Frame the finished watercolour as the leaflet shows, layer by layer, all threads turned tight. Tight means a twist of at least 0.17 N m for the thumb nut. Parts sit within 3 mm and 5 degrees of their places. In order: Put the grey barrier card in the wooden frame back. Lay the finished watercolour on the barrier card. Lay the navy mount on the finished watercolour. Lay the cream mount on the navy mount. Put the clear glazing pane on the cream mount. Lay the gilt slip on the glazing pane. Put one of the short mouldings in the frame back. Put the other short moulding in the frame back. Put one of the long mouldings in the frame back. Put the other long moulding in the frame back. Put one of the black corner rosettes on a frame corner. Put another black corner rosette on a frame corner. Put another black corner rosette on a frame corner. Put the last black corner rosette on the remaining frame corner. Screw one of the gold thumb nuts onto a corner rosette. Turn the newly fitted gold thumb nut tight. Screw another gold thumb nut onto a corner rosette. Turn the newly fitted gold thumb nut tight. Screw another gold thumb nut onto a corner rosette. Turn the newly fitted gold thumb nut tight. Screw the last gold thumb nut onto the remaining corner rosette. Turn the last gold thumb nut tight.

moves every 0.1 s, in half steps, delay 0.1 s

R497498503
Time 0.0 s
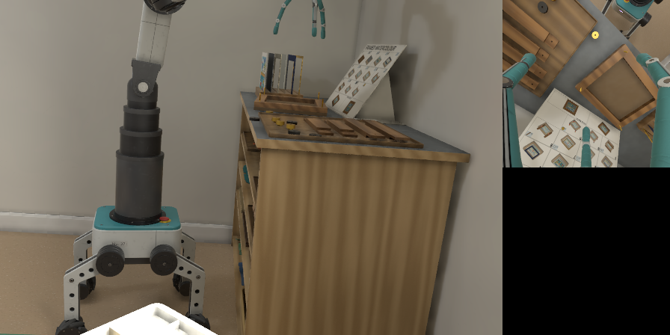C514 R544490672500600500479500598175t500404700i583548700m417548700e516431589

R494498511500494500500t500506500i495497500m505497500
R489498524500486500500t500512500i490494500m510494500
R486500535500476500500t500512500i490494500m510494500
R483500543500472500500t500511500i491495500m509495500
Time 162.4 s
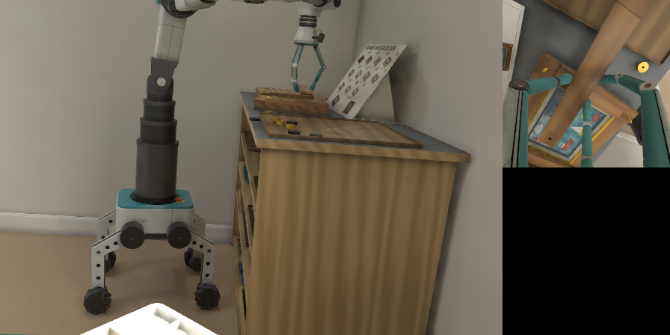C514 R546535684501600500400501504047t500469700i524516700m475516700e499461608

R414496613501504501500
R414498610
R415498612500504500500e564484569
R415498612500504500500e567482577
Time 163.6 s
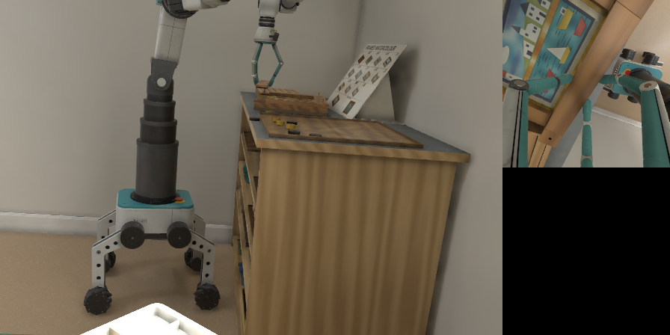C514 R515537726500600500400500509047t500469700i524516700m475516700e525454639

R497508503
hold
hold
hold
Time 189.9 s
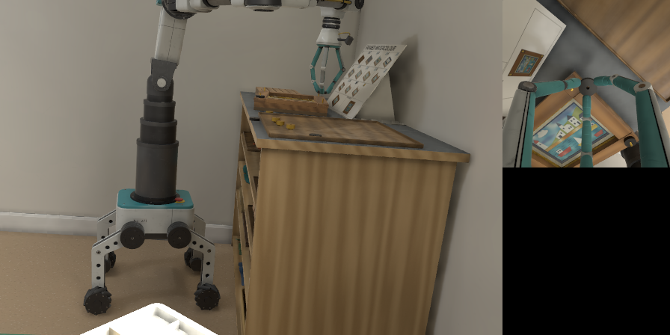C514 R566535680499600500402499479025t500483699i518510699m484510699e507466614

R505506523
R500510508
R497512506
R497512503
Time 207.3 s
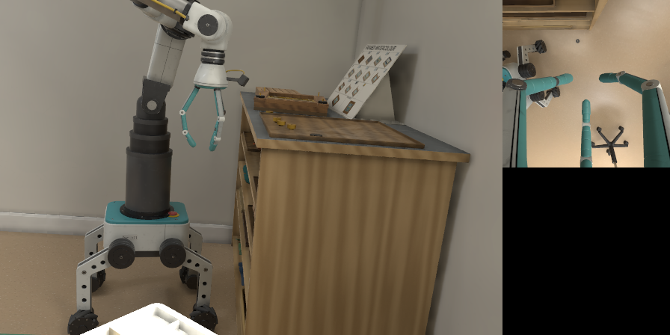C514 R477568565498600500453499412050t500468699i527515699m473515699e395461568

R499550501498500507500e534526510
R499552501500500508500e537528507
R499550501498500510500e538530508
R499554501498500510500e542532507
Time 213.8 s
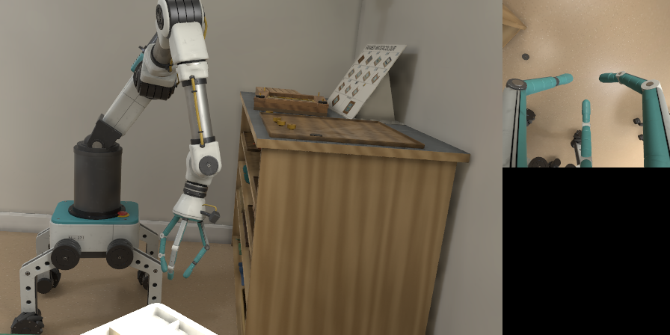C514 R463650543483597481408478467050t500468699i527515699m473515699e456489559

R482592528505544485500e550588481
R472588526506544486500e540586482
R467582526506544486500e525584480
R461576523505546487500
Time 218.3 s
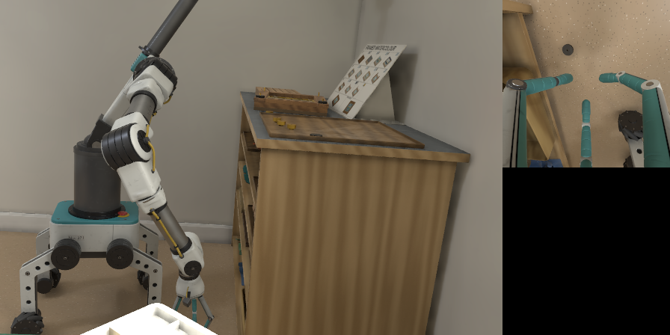C514 R476718589510598515414501551050t500468699i527515699m473515699e429569549

R547538489489530500500e431608564
R530536483489532502500e438600569
R515536481488534505500e445594573
R499534479491534508500e452584572
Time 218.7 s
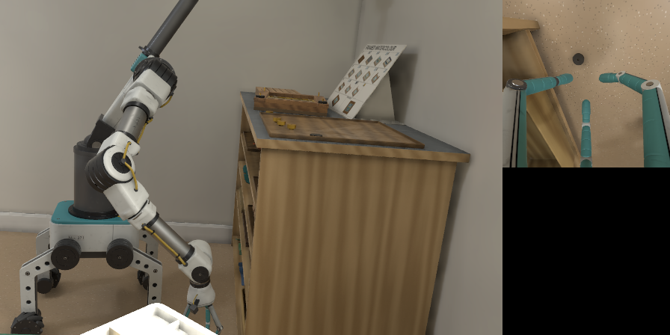C514 R484725586511599507424504565050t500468699i527515699m473515699e417587559

R489532483493532510500e461578572
R479530484494530511500e466566567
R476526489494526511500e475558561
R473522492494524511500e481546553
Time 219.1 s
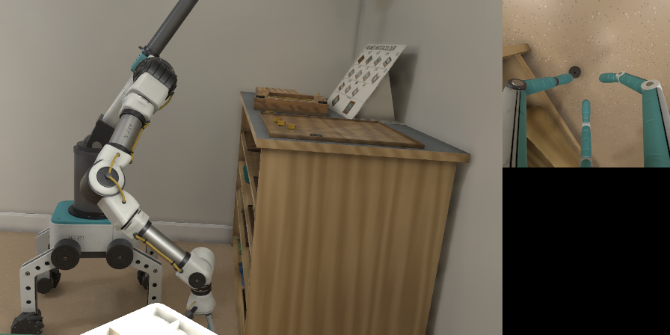C514 R482731583506600502437502578050t500468699i527515699m473515699e409600570

R475518496495518510500e487536545
R480512499498514507500e493528534
R486508499498508504500e498518521
Re502512511
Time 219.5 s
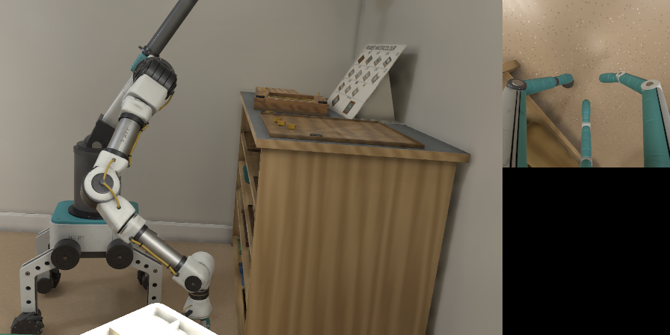C514 R477734582501600501446500584050t500468699i527515699m473515699e406606578

R497498500499502501500
hold
hold
hold
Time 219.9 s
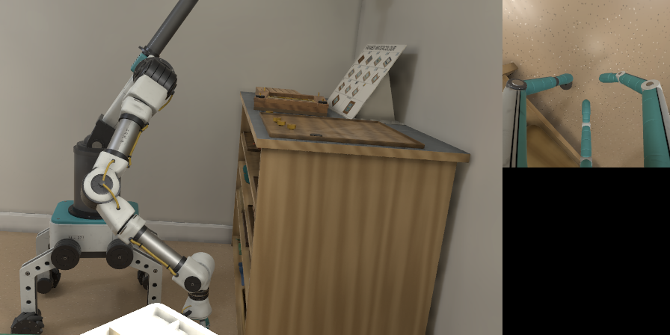C514 R477735582500600500447500585050t500468699i527515699m473515699e405607579

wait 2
R500498497
R502496496
hold
R501496499
hold
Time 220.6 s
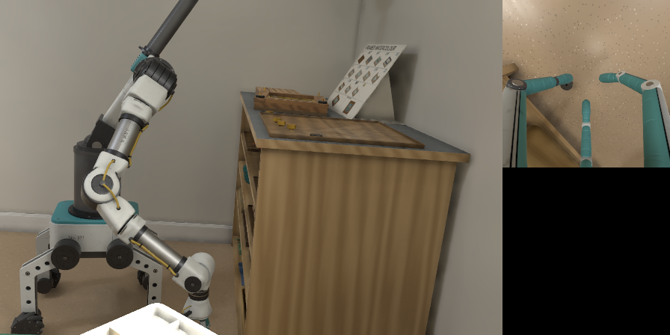C514 R477735582500600500447500585050t500468699i527515699m473515699e406607579

hold
R510508502i499500500m501500500
R521518502t500509498i488494497m512493497
R541536503t500502500i498499500m501499500
R555546503t500508499i490494498m510494498
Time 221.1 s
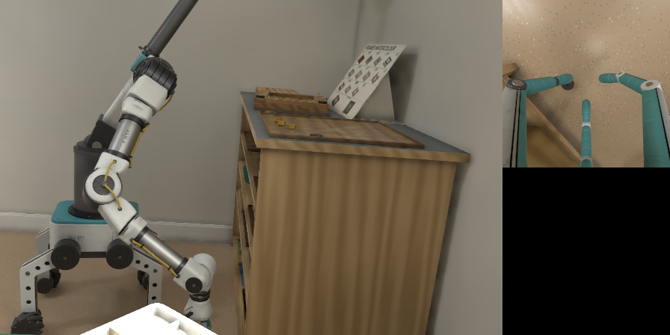C514 R478736582500600500447500585045t500470699i525514699m476514699e407608580

R559552505t500497502i505503502m494503502
R556550505t500498501
R545538504
R531524504
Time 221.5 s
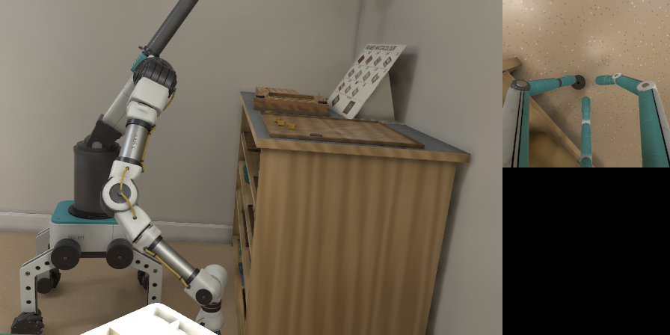C514 R488745582499600500447499585041t500472700i523513699m477513699e418614584

R515510502499500499500
hold
hold
R500498500
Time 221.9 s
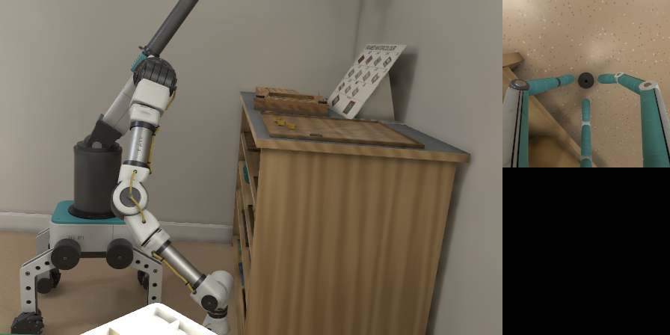C514 R492748583500600500447500585045t500471700i525515700m474514700e423616587

hold
hold
R500508500
R499520499
R500532500
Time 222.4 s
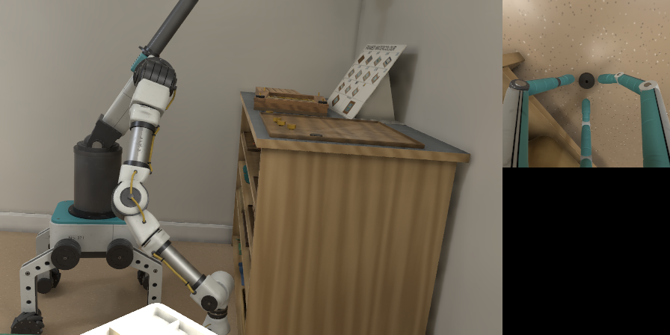C514 R492749583500600500447500585045t500471700i525515700m474514700e424616587

R500534500
R500528500
R500518500
hold
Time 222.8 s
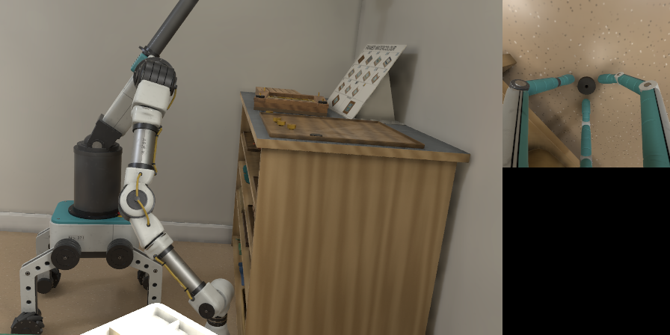C514 R492755582500600500447500585045t500471700i525515700m474514700e428618590

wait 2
Rt500503500i497498500m502499500
Rt500505500i496497500m504497500
Rt500505500
Rt500505500i495497500m504497500
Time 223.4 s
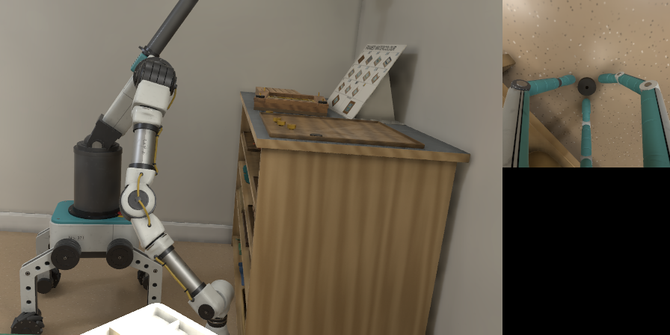C514 R492756583500600500447500585043t500474700i526515700m475514700e429619591

R500500500500500497500t500505500m505498500
Rt500505500m505498500
R500500500t500505500i495497500m505498500
Rt500505500i495497500m505497500
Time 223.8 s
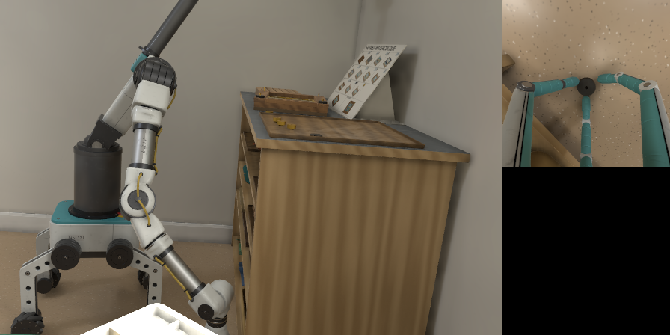C514 R492756582500600500447500585035t500480700i525514700m480511700e428619591

Rt500505500
Rt500505500m505497500
Rt500505500m505497500
Rt500501500i499499500
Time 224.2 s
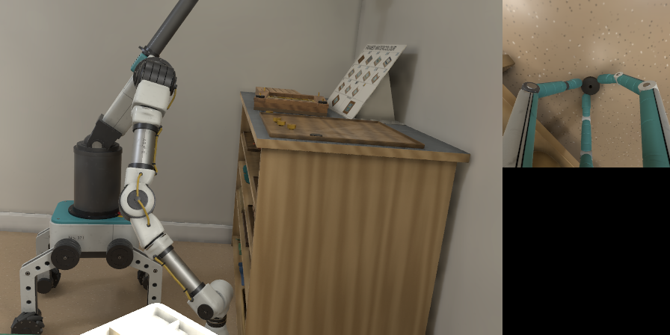C514 R491755582500600500447500585027t500486700i524514700m484509700e428619590

Rt500503499i494497498m504497498
Rt500508497i486493496m510493496
Rt500513495i479489494m516490493
Rt500513495i479488494m517491493
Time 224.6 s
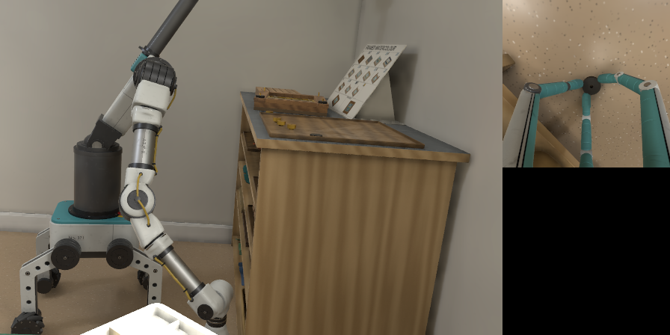C514 R491756583500600500447500585024t500488699i525514699m486508699e428619591

R501496501i480489495m517493494
R501484501t500511496
R500466500t500510496i480489494
R494440500m517493494
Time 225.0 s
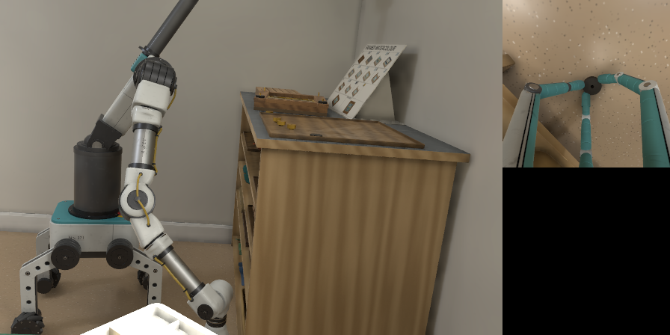C514 R492755583500600500447500585022t500490698i524514700m487507699e428618590

R483416497500500500500e446472463
R465402494
R446396492t500510497m518494494
R432396489
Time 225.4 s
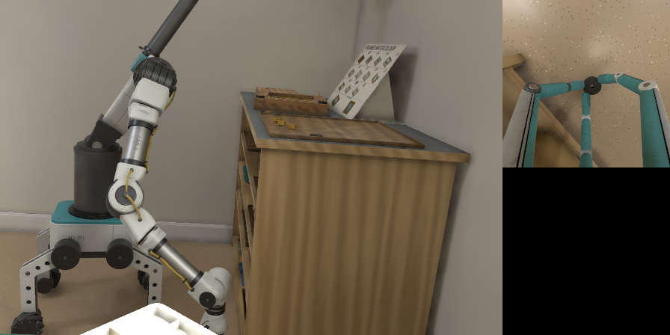C514 R490744582501600500447500585022t500490698i524514700m487507699e419614584

R430394492
R438390492
R452384495e435432457
R470378498
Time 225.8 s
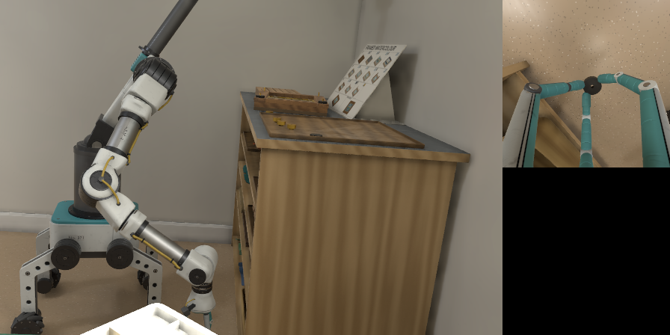C514 R478726580501600500447501585022t500491698i525514700m487508699e403602575

R483374499m518495494
R493372498
R497376500
R497386500t501509497i478490493
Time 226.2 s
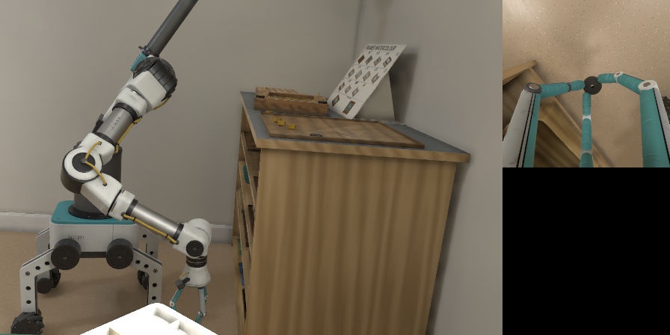C514 R475706580501600500447501585022t500491698i525513700m488508699e395590568

R499404501
R499430501
R499454501
R499474501
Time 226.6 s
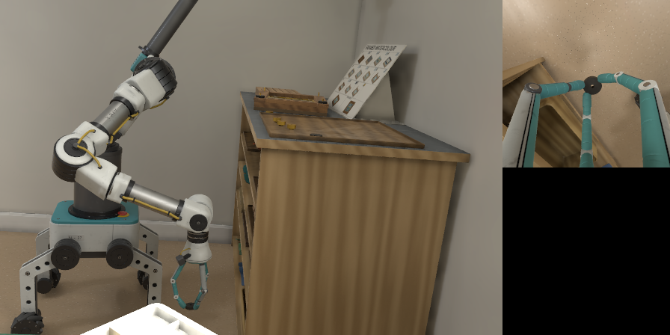C514 R475689580501600500447500585022t500491698i525513700m488509699e392582564

Rt501508497i478491493
hold
hold
hold
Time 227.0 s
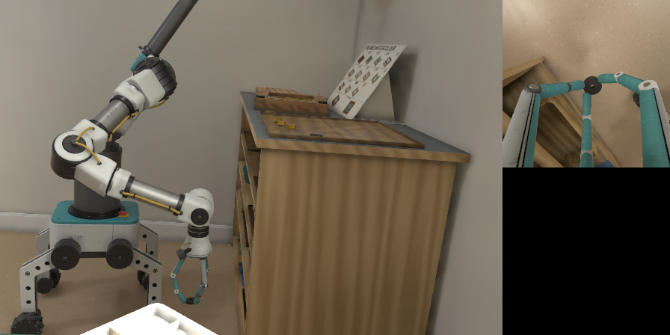C514 R475686580501600500447500585022t500491698i525514700m488509699e392581563

hold
hold
Rt501507498i477491493
hold
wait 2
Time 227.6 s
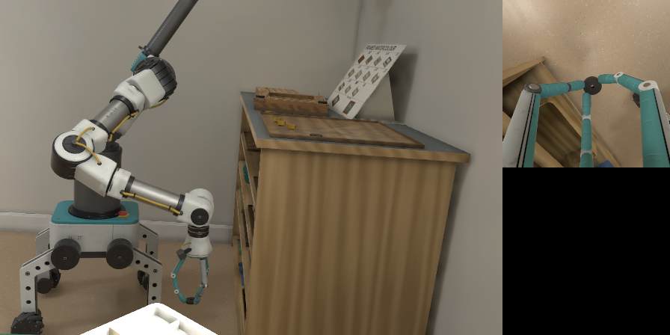C514 R475686580501600500447500585022t500491698i524514700m487508699e392581563

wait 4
R500492500
R501482501e500496500
R504470502t501507498m518496494e501490499
R504458502500500497500e499480499
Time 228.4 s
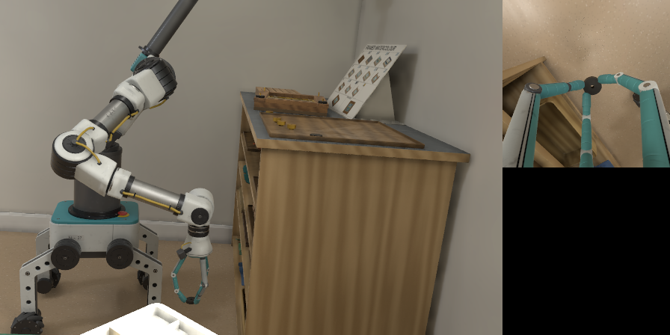C514 R475685580501600500447500585022t500490698i524515700m487508699e392580563

R503450500e499470496
R501438501e499462493
R500428500e499456490
R500426500500500500500e499454490
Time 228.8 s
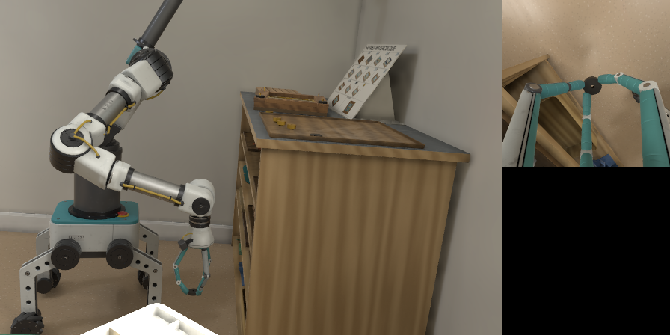C514 R476677580502600500447501585022t500490699i524515700m487508699e391576562

R500430500e500454489
R499436501e502456490
R499440501e502458493
R499440501e502458493
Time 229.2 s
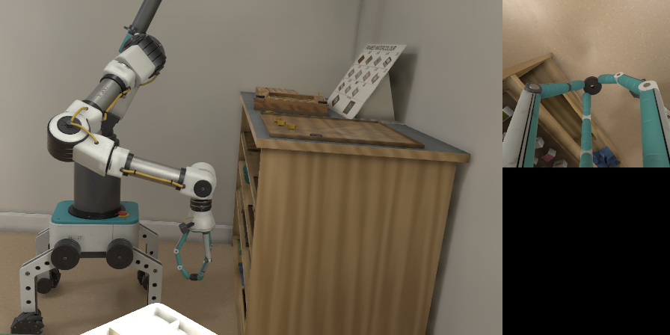C514 R476666580502600501447501585022t500490699i524515700m487508699e390568561

R500442500e502458493
R499442501e502458493
R497444500e502458493
R499446501e502458493
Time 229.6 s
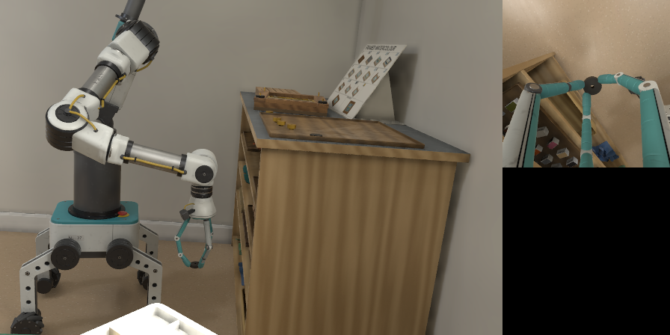C514 R476656580502600501447501585022t500490699i524515700m487508699e390560560

R499448501e503458494
R499446501e503456494
R497444500e503454494
R497442500e502452493
